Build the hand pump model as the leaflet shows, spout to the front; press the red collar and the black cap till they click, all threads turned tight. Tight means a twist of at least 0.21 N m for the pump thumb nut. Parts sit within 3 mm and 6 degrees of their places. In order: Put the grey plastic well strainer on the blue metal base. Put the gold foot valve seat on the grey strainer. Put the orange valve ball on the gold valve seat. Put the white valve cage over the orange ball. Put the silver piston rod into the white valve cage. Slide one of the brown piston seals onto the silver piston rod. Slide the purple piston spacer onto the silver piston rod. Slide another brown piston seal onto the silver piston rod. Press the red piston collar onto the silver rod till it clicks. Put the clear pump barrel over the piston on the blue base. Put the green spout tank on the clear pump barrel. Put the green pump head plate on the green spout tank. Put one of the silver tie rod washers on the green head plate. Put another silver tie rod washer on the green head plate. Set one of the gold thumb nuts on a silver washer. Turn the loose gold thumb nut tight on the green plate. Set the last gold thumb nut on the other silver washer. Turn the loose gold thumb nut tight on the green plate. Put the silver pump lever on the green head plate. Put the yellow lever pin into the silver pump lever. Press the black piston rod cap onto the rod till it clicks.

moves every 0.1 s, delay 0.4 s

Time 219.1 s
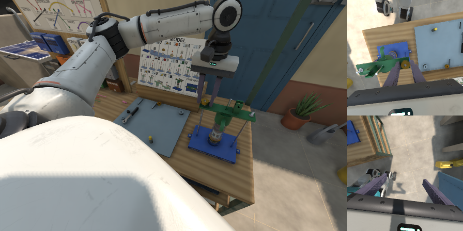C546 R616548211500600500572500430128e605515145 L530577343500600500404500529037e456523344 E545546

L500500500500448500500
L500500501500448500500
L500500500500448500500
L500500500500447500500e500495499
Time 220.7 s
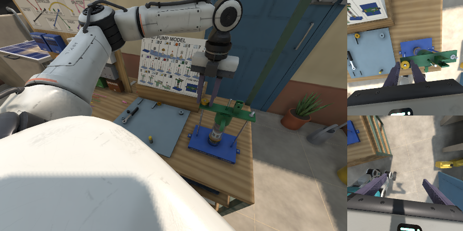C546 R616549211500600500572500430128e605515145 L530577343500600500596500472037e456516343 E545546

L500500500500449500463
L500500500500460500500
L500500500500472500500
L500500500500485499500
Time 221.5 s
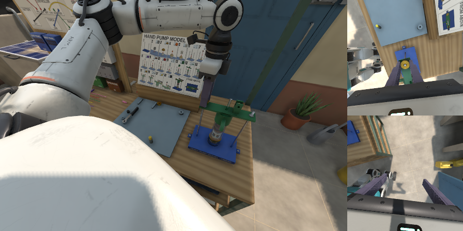C546 R616548211500600500572500430128e605515145 L530577343499600500544501590029e456513342 E545546

hold
L500500500500515500500e500497499
L500500500500531500500
L500500500500543500500
L500500500500550500500
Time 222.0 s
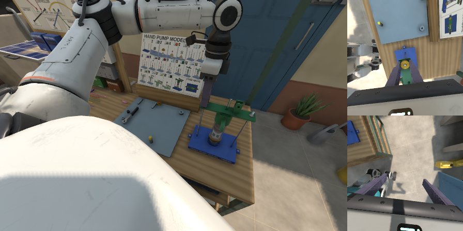C546 R616548211500600500572500430128e605515145 L530577343500600500541500591029e455513342 E545546

L500500500500554500500
L500500500500555500500e500504501
L500500500500554500500
L500500500500554500500
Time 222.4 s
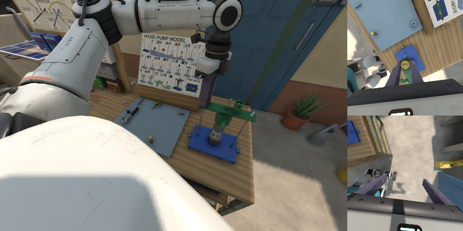C546 R616548211500600500572500430128e605515145 L530577343500600500573500568029e455513342 E545546

L500500500500555500500e500503501
L500500500500555500500
L500500500500554500500
L500500500500554500500
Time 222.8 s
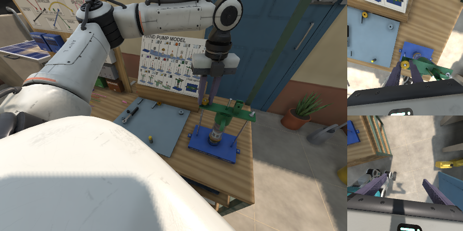C546 R616548211500600500572500430128e605515145 L530577343500600500600500494029e456516343 E545546

L500500500500555500500e500501500
L500500500500555500500
L500500500500554500500
L500500500500554500500
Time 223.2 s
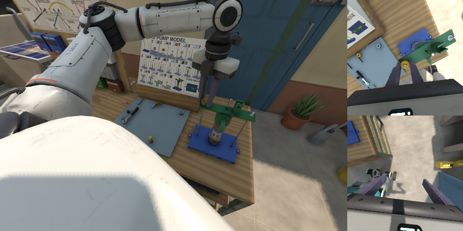C546 R616548211500600500572500430128e605515145 L530577343500600500564500423029e456518343 E545546

L500500500500555500500e500503501
L500500499500555500500
L500500499500554500500
L500500499500554500500e500502500
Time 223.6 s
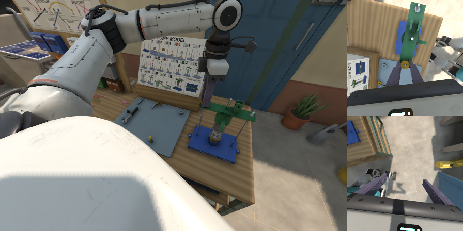C546 R616548211500600500572500430128e605515145 L530577343500600500487500401029e456519344 E545546

L500500499500555500500
L500500499500555500500
L500500499500555500500
L500500499500553500500e500501500
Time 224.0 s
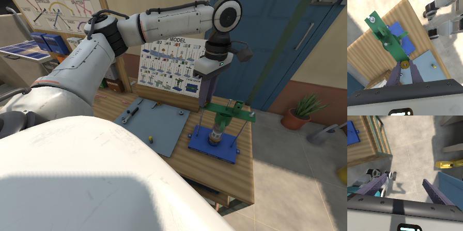C546 R616549211500600500572500430128e605515145 L530577343500600500419500441029e456522344 E545546

L500500499500542500500
L500500500500529500500
L500500500500516500500
hold
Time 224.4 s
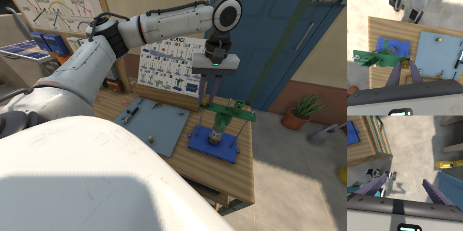C546 R616548211500600500572500430128e605515145 L530577343500600500402500519029e456523344 E545546

hold
L501500500500501500512
hold
hold
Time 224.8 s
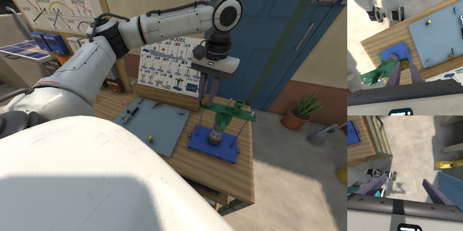C546 R616548211500600500572500430128e605515145 L530577343500600500420500561029e456523345 E545546

hold
hold
hold
L499498500
L499490500
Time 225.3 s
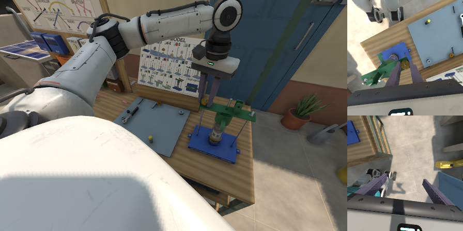C546 R616548211500600500572500430128e605515145 L530577343500600500421500562040e457523345 E545546

L498481502500499500500
L492475509500494500500
L484474518500487500500
L479483524500477500500
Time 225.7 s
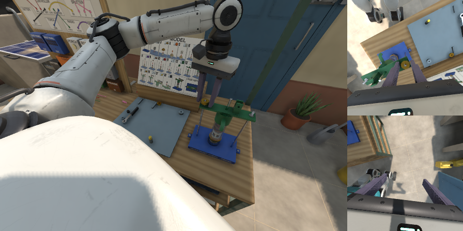C546 R616548211500600500572500430128e605515145 L530576343500600500421500562040e457523344 E545546

L477494527500470500500e481496499
L478504526500468500500
L479510525500467500500
L480515524500467501500
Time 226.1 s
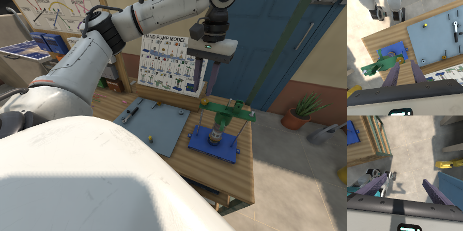C546 R616548211500600500572500430128e605515145 L526566348500600500413500550040e454520344 E545546

L481517523500467501500
L482519522500467500500
L482519521500467500500
L482520521501467500500e485506498
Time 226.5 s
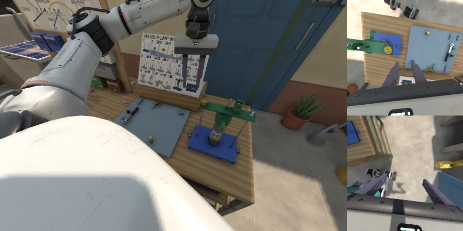C546 R616548211500600500572500430128e605515145 L516568359500600500400500503040e446521344 E545546

L483521520501467500500e487504498
L483520520500467500500
L483521521500467500500
L483521521500467500500
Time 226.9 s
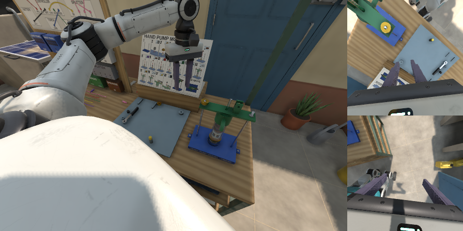C546 R616548211500600500572500430128e605515145 L508576369500600500411500455040e440525343 E545546

L483521520500467500500
L483522520501467500500
L484522520501468500500
L484522520500468500500
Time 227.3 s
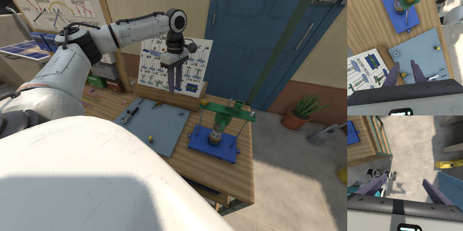C546 R616548211500600500572500430128e605515145 L500586378500600500444500417040e435528343 E545546

L484522520500467500500e499503500
L484522520500467500500
L484521520501467500500
L484523519500467501500
